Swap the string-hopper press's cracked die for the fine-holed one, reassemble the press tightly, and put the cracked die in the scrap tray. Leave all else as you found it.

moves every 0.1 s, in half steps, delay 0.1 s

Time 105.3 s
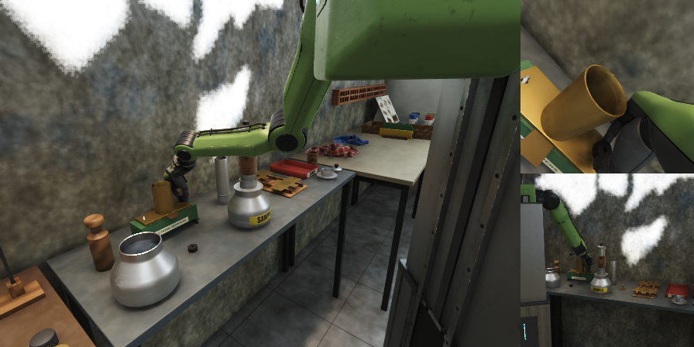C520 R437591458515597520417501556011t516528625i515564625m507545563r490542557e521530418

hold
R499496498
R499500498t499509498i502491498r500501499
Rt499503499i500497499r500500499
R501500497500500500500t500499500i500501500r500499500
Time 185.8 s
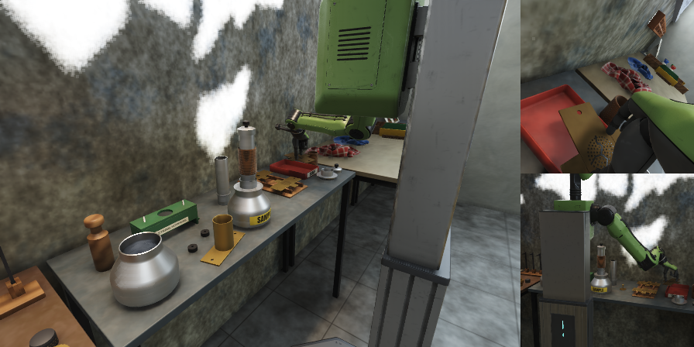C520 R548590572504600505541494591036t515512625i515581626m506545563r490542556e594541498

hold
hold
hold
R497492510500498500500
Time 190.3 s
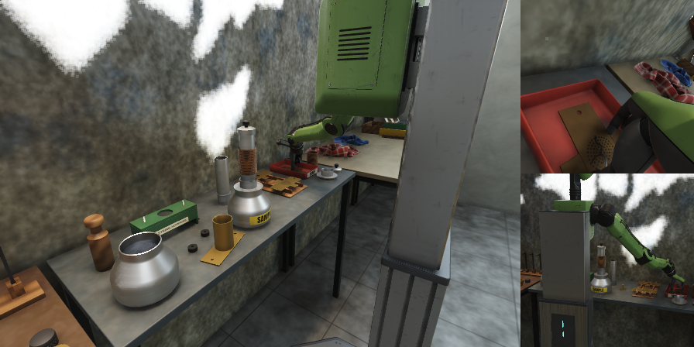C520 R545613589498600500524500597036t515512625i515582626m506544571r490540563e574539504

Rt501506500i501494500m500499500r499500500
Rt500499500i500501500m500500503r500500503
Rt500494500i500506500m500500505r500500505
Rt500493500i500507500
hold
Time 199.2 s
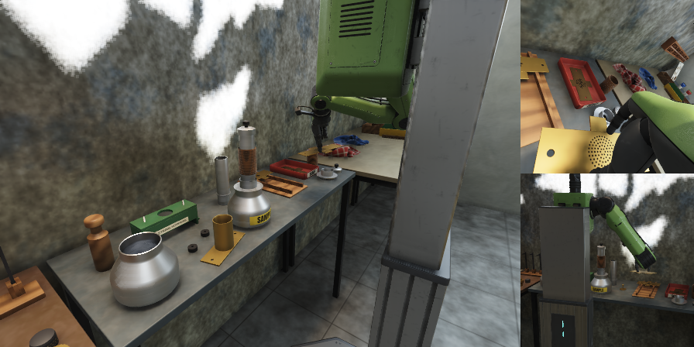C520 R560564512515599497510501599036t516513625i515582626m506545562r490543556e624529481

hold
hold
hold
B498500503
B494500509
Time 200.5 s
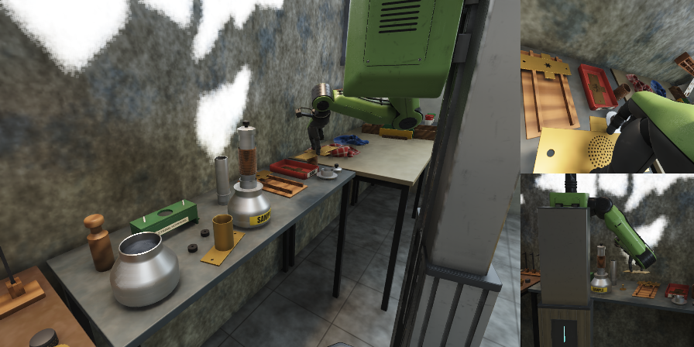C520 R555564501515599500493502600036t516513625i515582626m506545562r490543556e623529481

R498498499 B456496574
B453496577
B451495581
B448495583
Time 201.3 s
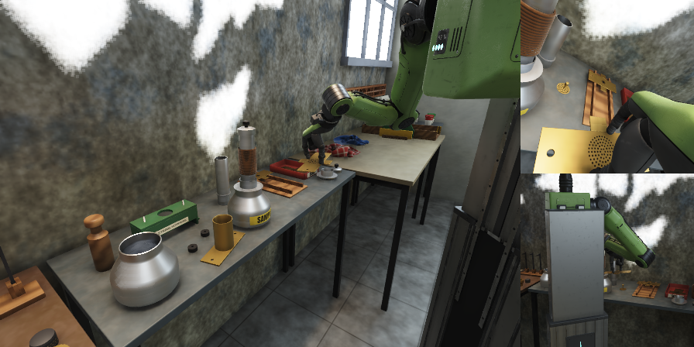C520 R548564470514599506450501586036t516513625i515582626m506545562r490543556e618530482

B446495584
B447495583
B448495581
B449495578
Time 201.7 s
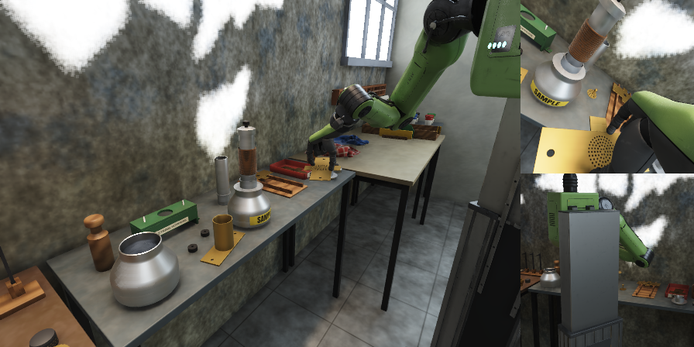C520 R552564453512599510430501571036t516513625i515582626m506545562r490543556e616530482

B452496574
B455496569
B458496565
B461496561
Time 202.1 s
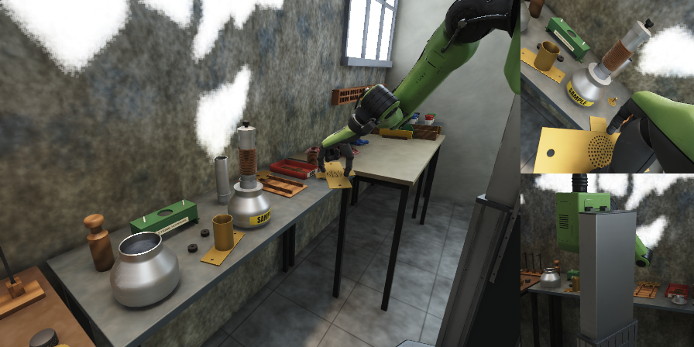C520 R559564438509599512414501551036t516513625i515582626m506545562r490543556e614530482

B465497554
B469497546
B473498539
B478498531
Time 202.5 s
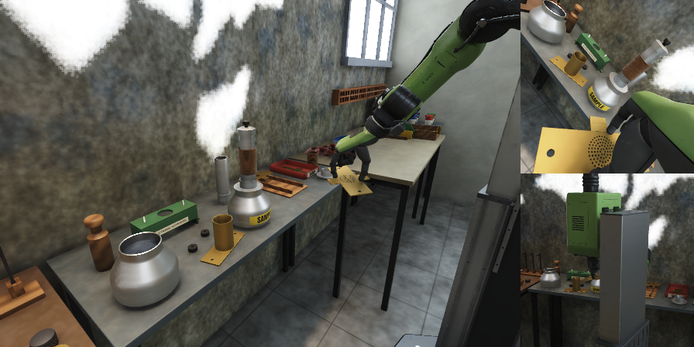C520 R565564429507599513407501538036t516513625i515582626m506545562r490543556e613530481

R500500500 B483498524
B487498518
B492499510
R501498498
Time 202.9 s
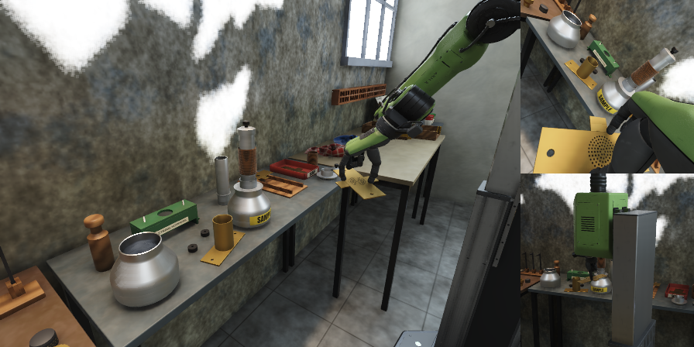C520 R569564425506599514405501530036t516513625i515582626m506545562r490543556e612529481

B503499499
B510499497
B518499495
B526499493
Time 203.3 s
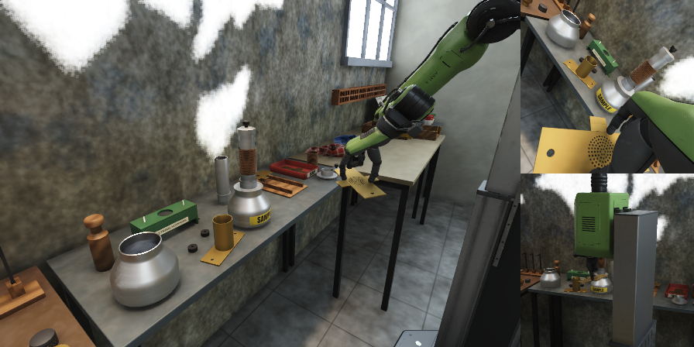C520 R569564427506599514405501531036t516513625i515582626m506545562r490543556e613529482

B533499492
B539499489
B545499485
B551499481
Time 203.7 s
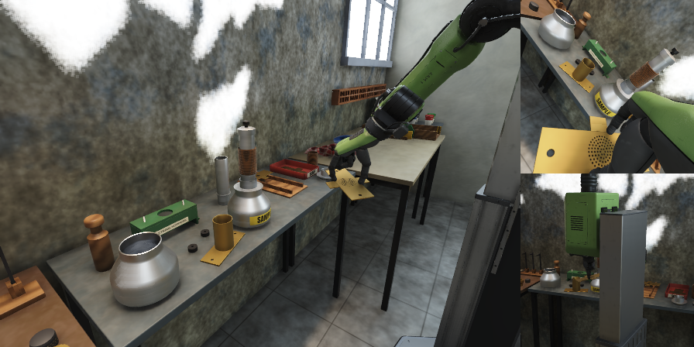C520 R560564424507599513407501536036t516513625i515582626m506545562r490543556e607529476

B557499477
R498500500 B561499474
B565499470
B568499468
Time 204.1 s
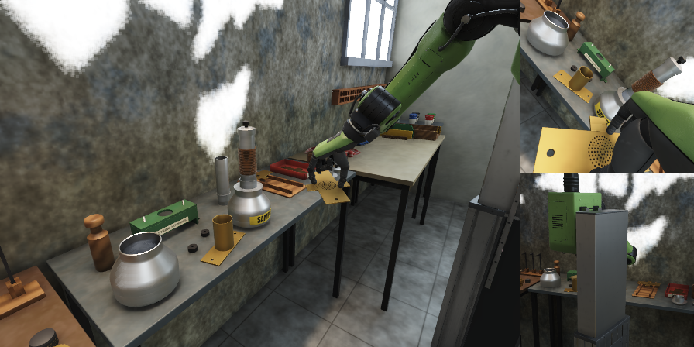C520 R542564418508599513411501545036t516513625i515582626m506545562r490543556e592529464

B572499465
B574499462
B574499460
B574499459
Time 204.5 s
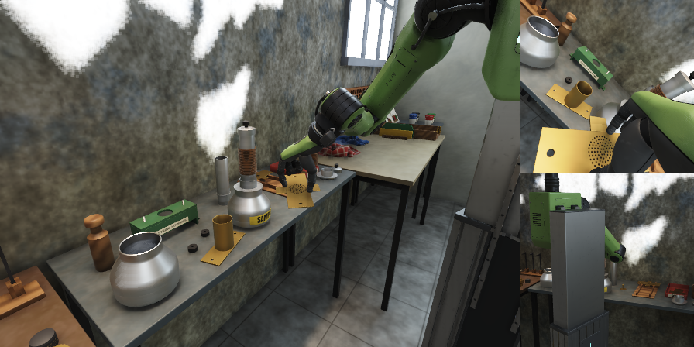C520 R524564413509599512416501553036t516513625i515582626m506545562r490543556e580529456

B574498458
R502498500 B573498458
B571498460
B569498461
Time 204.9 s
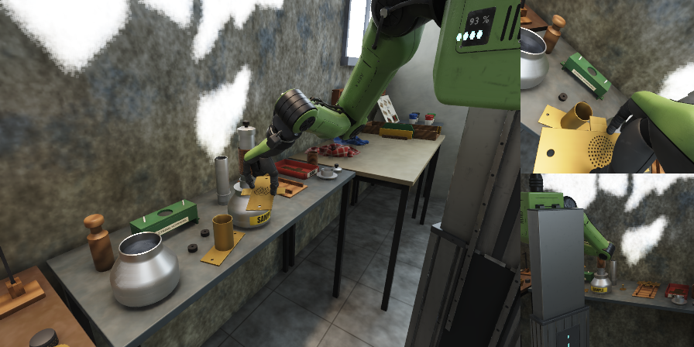C520 R499564411511599511423501564036t516513625i515582626m506545562r490543556e558529445

B565498462
B561499465
B557499468
B552499470
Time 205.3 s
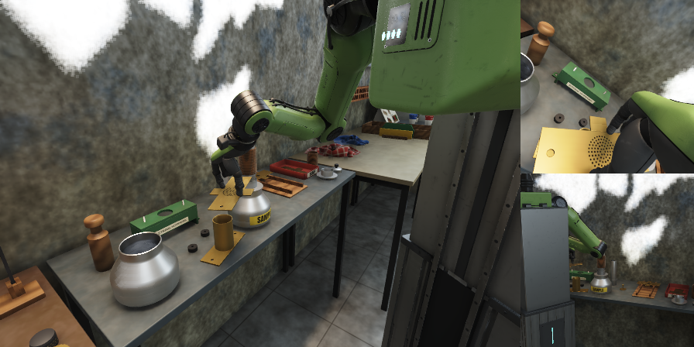C520 R482564412512599510430501571035t516513625i515582626m506545562r490543556e546529441

B545499472
B539499477
B533499481
B526500486
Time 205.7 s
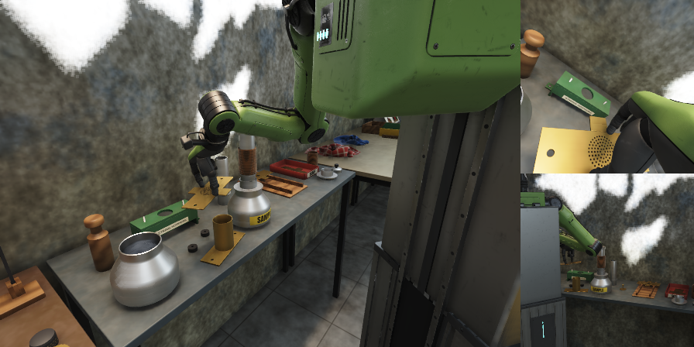C520 R468565414513599509436501577035t516513625i515582626m506545562r490543556e535529438

B518500491
B511500494
hold
hold
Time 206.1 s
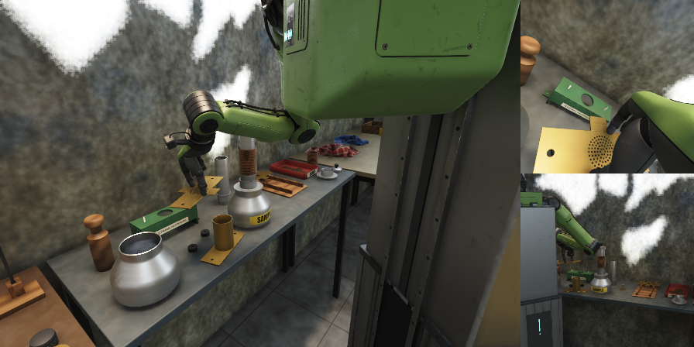C520 R462565414513599508438501578035t516513625i515582626m506545562r490543556e530529436

hold
hold
hold
R489502504501502502500
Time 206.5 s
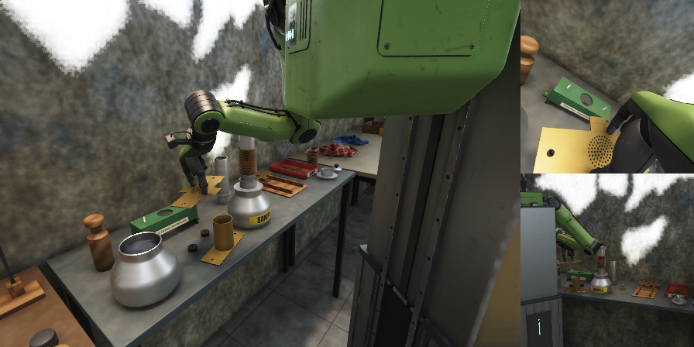C520 R463564415513599508438501579036t516513625i515582626m506545562r490543556e530529436

R479508512501504502500
R462516524501508504500
R446522533502512506500
R428526548503516508500
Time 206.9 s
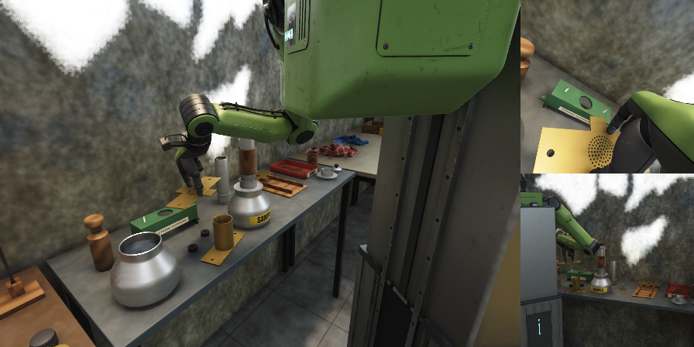C520 R458566417511599509441500580036t516513625i515582626m506545562r490543556e528530436

R418528557503520509500
R414526565504522511500
R418524570502522512500
R423530571501520510500
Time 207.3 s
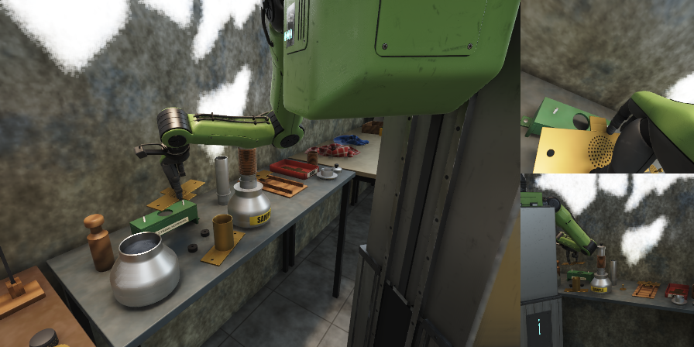C520 R442573429507599509452495588036t516513625i515582626m506545562r490543556e518531434

R432538568499516509500
R450544553496510508500
R472544535496504506500
R489538518497500503500
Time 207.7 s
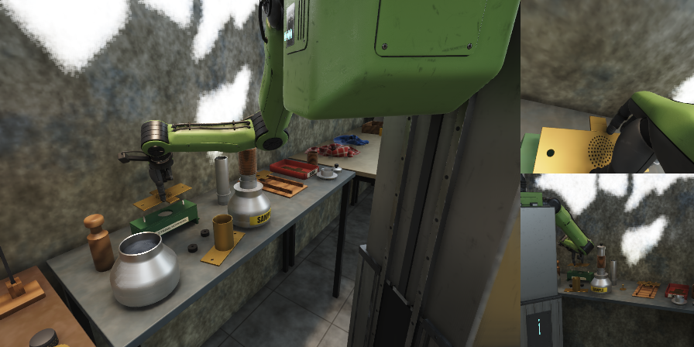C520 R427581442502600508463494593036t516513625i515582626m506545562r490543556e509532432

R499528509497498503500
R501514504
hold
R499498498
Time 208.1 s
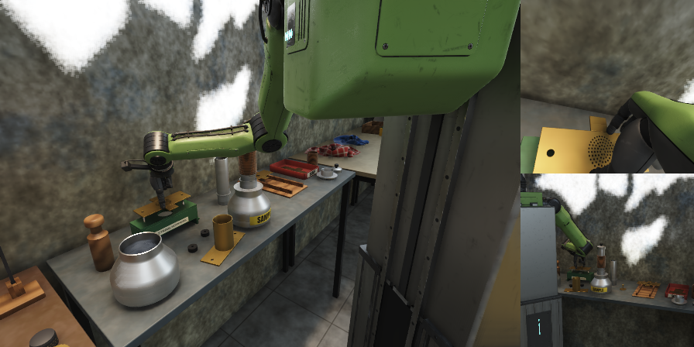C520 R426588445500600505463495593036t516513625i515582626m506545562r490543556e509533431

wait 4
R501498497
hold
hold
hold
R502502499499500498500
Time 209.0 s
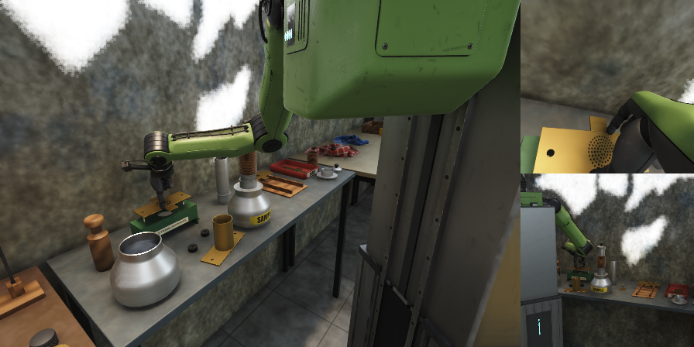C520 R426588444500600505463495593036t516513625i515582626m506545562r490543556e509533431

R502506499
R499508498499500498500
R499506498499502498500
hold
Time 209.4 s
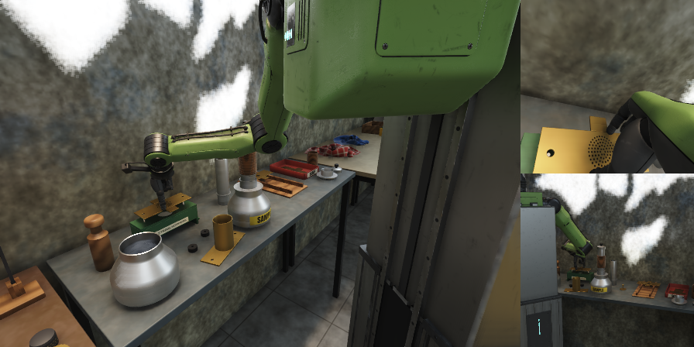C520 R426589444501600505463496593036t516513625i515582626m506545562r490543556e509534430

R502500499500500500500
hold
hold
R499500498
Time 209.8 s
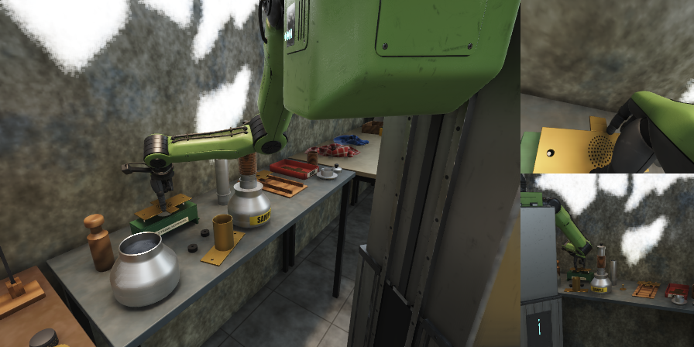C520 R426590444502600505464496593036t516513625i515582626m506545562r490543556e508534430

R499504498
R499508498498502501500
R500510500
R500510500
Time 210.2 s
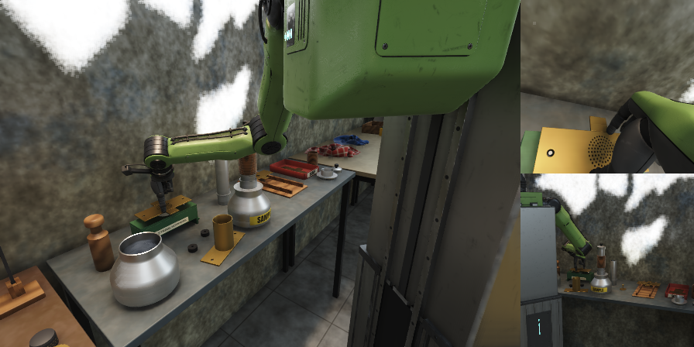C520 R426591444501600504464497593036t516513625i515582626m506545562r490543556e508534429

R500508500499500498500
hold
R499500498500500500500
hold
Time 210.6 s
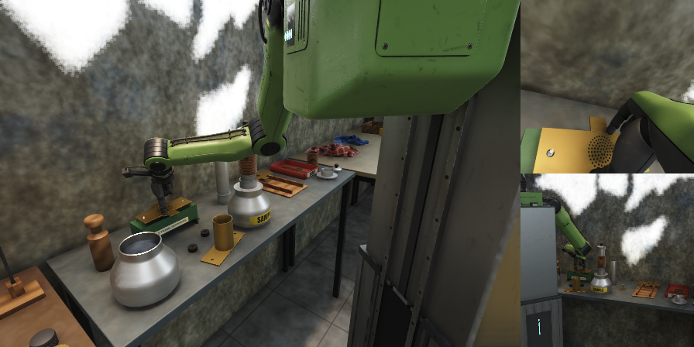C520 R426593444502600503464498593036t516513625i515582626m506545562r490543556e508535429

R501498497
hold
R501502497
R500506500498500501500
R500510500
R500508500
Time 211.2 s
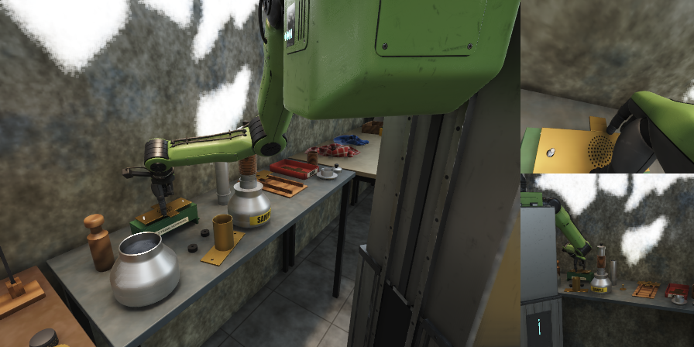C520 R426594444502600502464498593036t516513625i515582626m506545562r490543556e508535428

R501506497
R499504498
hold
R500502500500500500500i503472494
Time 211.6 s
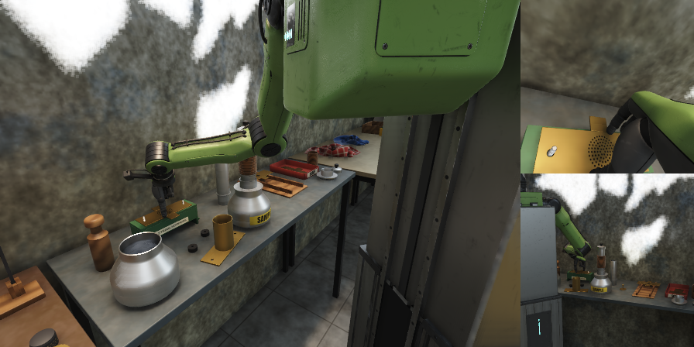C520 R426595444502600502464499593035t516513625i515582626m506545562r490543556e508536428

R502502499t500520497i502479497m500499503r500500502
Rt500505499i501493499m500498507r500499505
Rt500495500i501502500m500500508r500500507
Rt500493500i501503500m500501507r500499506
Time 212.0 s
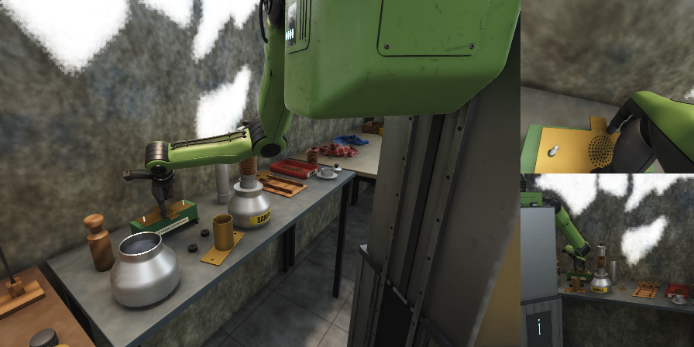C520 R426596444502600501464500593035t515514624i514583626m506544566r490542558e508536427

Rt500492500i501503500m500500506r500499505
Rt500492500i500503500r500498503
R501500504t500495500i500503500
Rt500499500
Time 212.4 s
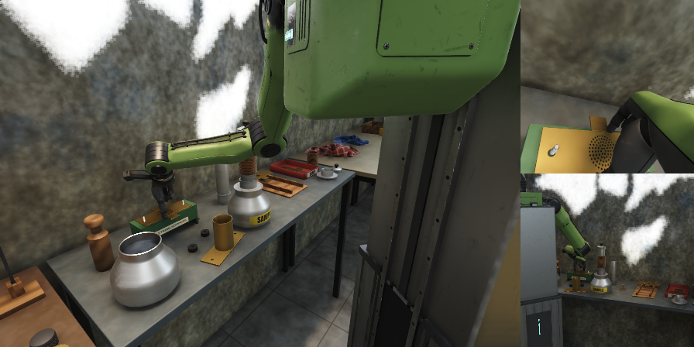C520 R426596444502600501464499593043t515507624i515586625m506543574r490541566e508536428

R501498502t500502500
R500496500i500499500
hold
hold
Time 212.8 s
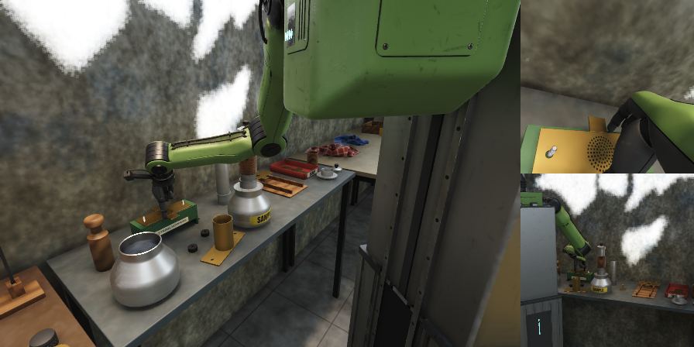C520 R426595444502600502464499593044t515507624i515587625m506543575r490540566e508536428

R500498500
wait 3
R501492497502500499500t500494500i500505500
R501482497
R501466497504500499500
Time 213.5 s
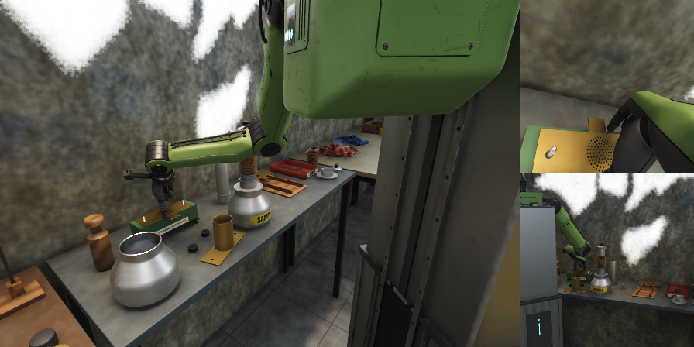C520 R426595444502600502464499593045t515506624i515588626m506543575r490540566e508535428

R506454492506498498500i500502500
R519456475506482500500
R536466456506464500500
R548476443504454499500
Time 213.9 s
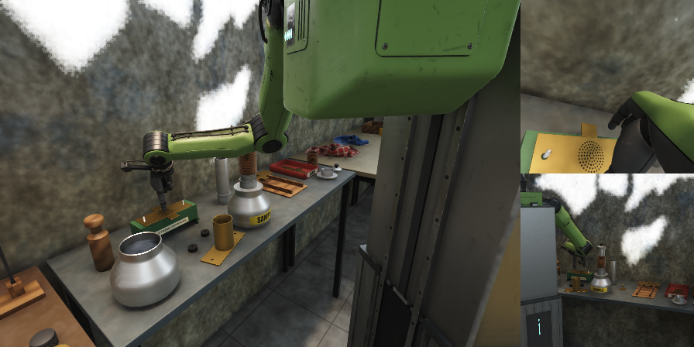C520 R428587442502600506460495591052t515501624i515592626m506543575r490540566e510533431

R552480436502452499500
R556486428499454498500
R558486423499454496500
R563482419497452497500
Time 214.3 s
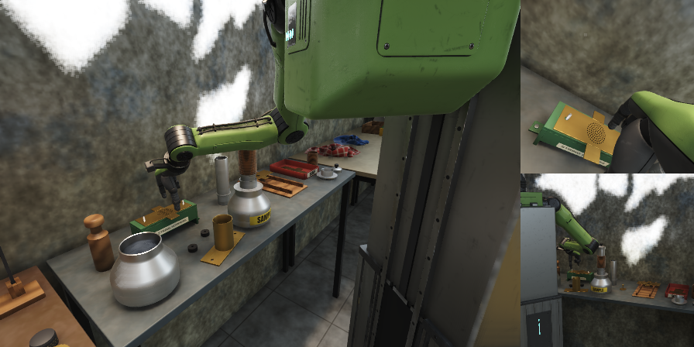C520 R438582430500600509432494573052t515501624i515593626m506543575r490540566e524529438

R567478418495452498500
R568476420493456498500
R563478426493462498500
R551482440493470498500
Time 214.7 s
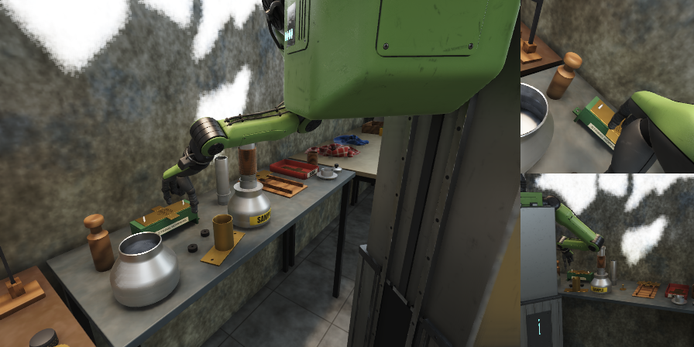C520 R453576411499600505410497543052t515501624i515593626m506543575r490540566e537520443

R538486457495480498500
R526490472496488499500
R519494481496492499500
hold
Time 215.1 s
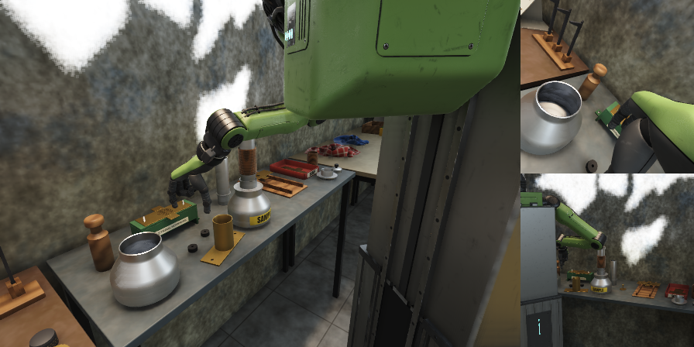C520 R460573403500600502405499530052t515501624i515593626m506543575r490540566e540517445

hold
hold
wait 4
R500502500
hold
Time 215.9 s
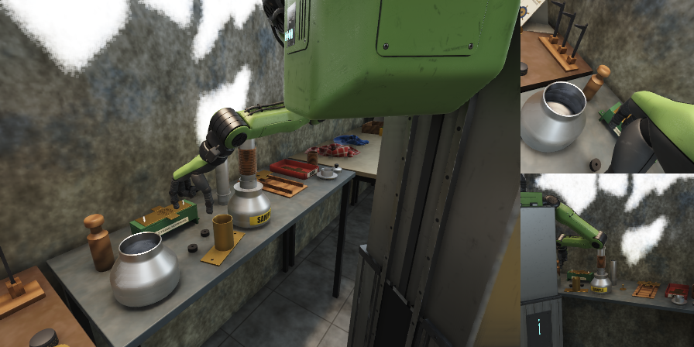C520 R461573402500600501404500529052t515501624i515593626m506543575r490540566e541517445

R500500500
hold
Rt500499500i500502499
Rt500490499i501512496m499504511r500500506
Rt497477494i503525490m498527534r498509529
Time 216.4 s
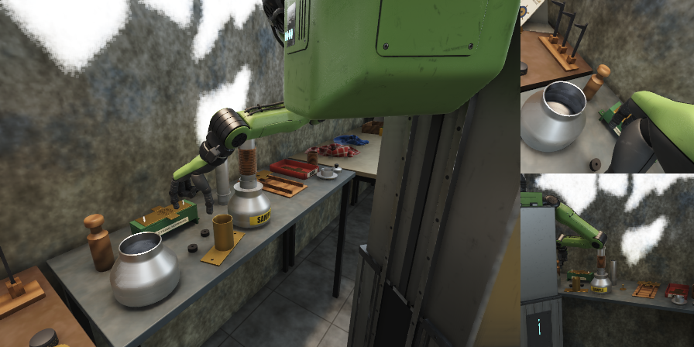C520 R461573402500600501404500529053t515500624i515594625m506543575r490540566e541517445

Rt498470487i505531485m497565538r497547547
Rt501473483i505525485m499578520r495581533
Rt502484487m500556501r499574510
Rm501527493r502541493
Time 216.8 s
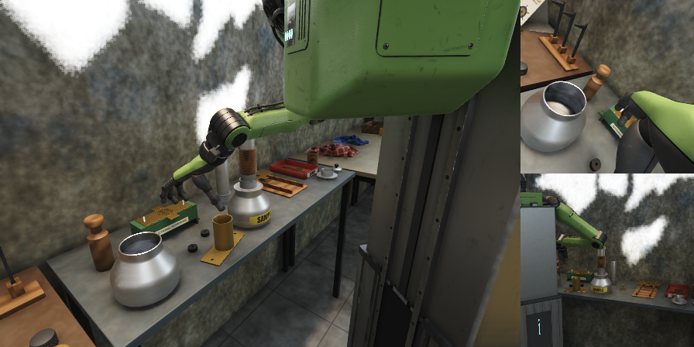C520 R461573402500600501404500529096t514467610i520627609m504613615r485600616e541517445

Rm500510495r502518491
Rr501509495
R500494500
R500482500e500482500
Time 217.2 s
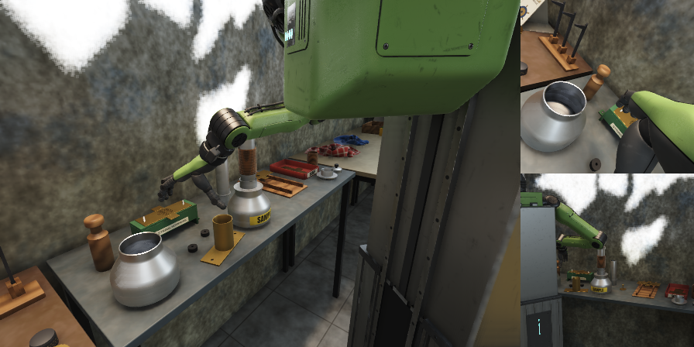C520 R461573402500600501404499529096t515464606i521630606m504630608r487630605e540517445

R500468500e501468497
R500464500e503462497
R500470500e501470497
hold
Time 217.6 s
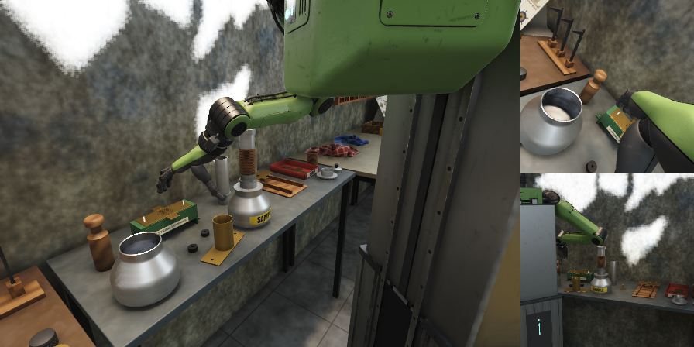C520 R461566402500600501404500529096t515464606i521630606m504630608r487630605e541510445

hold
hold
hold
hold
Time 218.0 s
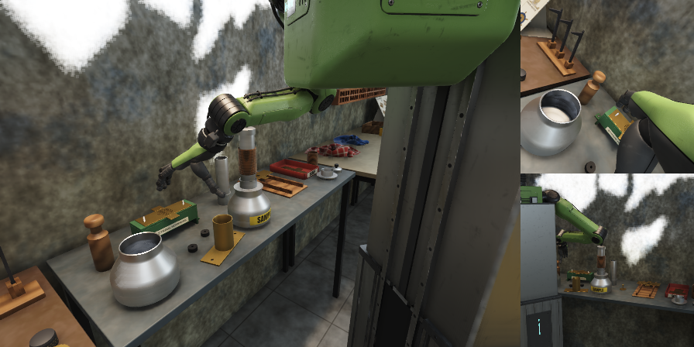C520 R461566403500600501404500529096t515464606i521630606m504630608r487630605e541510445

hold
B500500495
B500500486
B500500474
B500500464
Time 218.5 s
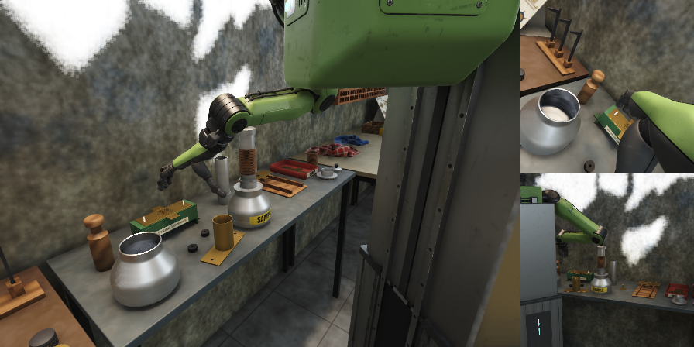C520 R462566404500600501405500530096t515464606i521630606m504630608r487630605e542510445

R503498501 B500500454
B500500445
B500500438
R500500500 B500500431
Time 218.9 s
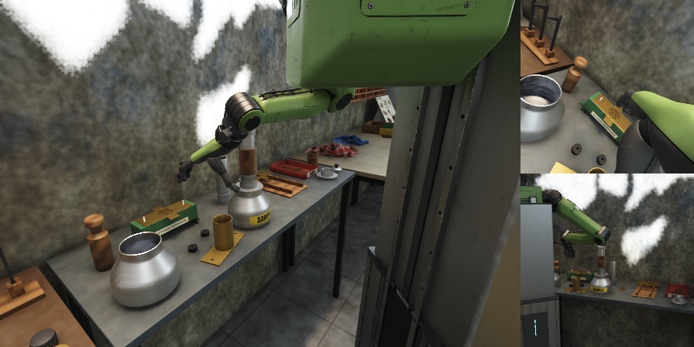C520 R471566414500600501409500542096t515464606i521630606m504630608r487630605e556509445

B500500426
B500500421
B500500419
B500500417
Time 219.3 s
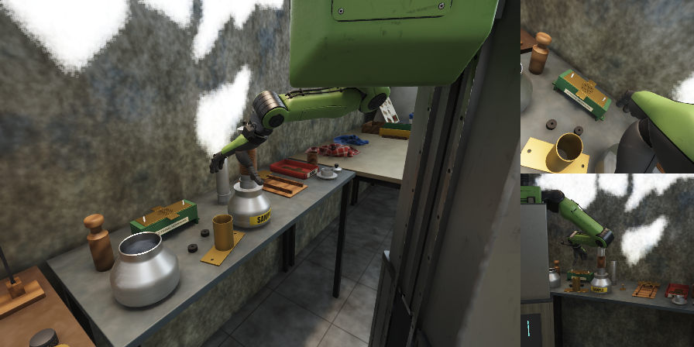C520 R491566430500600501422500563096t515464606i521630606m504630608r487630605e584509439

B500500417
B500500418
B500500421
B500500425
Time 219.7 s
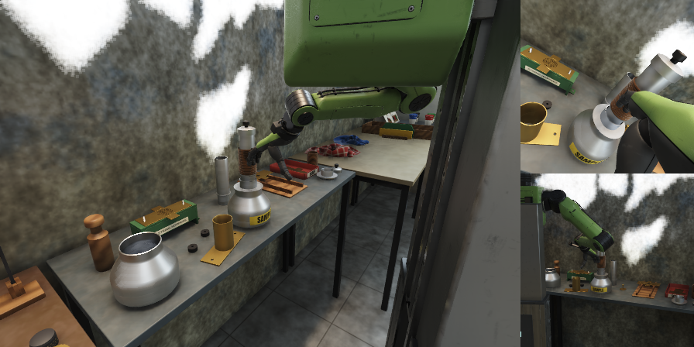C520 R512566440500600501437500578096t515464606i521630606m504630608r487630605e601509430

B500500431
B500500438
B500500446
B500500454
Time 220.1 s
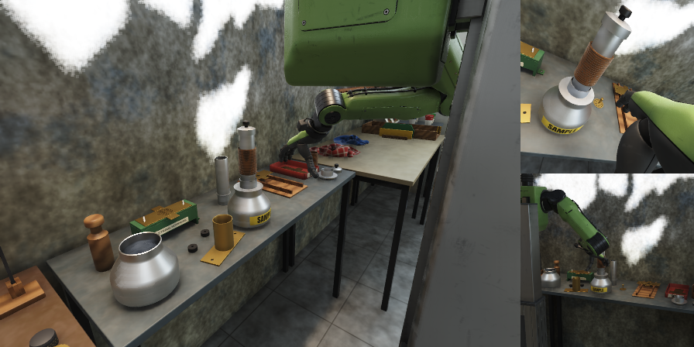C520 R533566445500600501454500589096t515464606i521630606m504630608r487630605e618509417

B500500463
B500500474
B500500484
R496500501 B498500494
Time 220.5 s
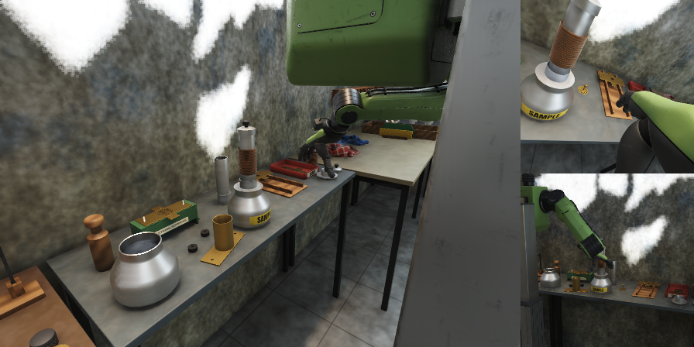C520 R545566445500600501465500594096t515464606i521630606m504630608r487630605e627509409

B489500499
B476500501
B468500501
B471500501
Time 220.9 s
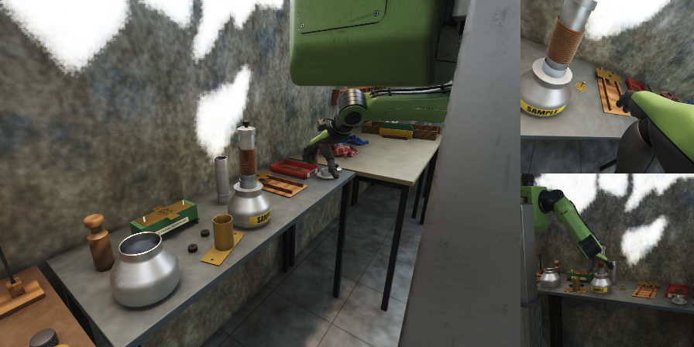C520 R548566443501600500466500594096t515464606i521630606m504630608r487630605e630510404

B485500501
B497500507
B502500518
R489504507 B501500532
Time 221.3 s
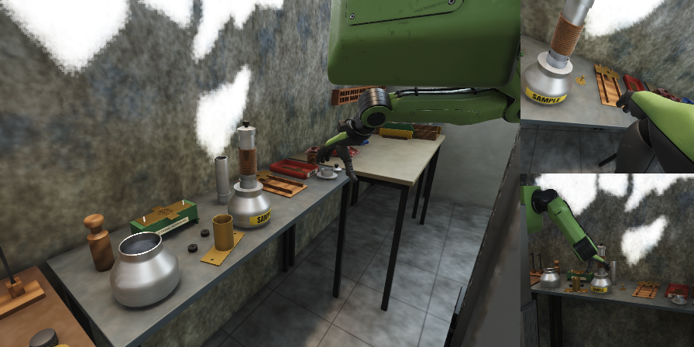C520 R554565437500600501465499594096t515464606i521630606m504630608r487630605e635510401

B500500544
B500500554
R502498494 B500500563
R495500502501498498500 B500500570
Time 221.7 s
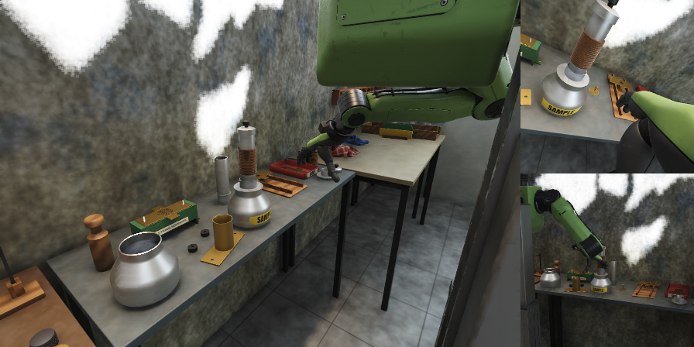C520 R540565436500600501452499588096t515464606i521630606m504630608r487630605e623510412

B500500576
B500500578
B500500579
B500500577
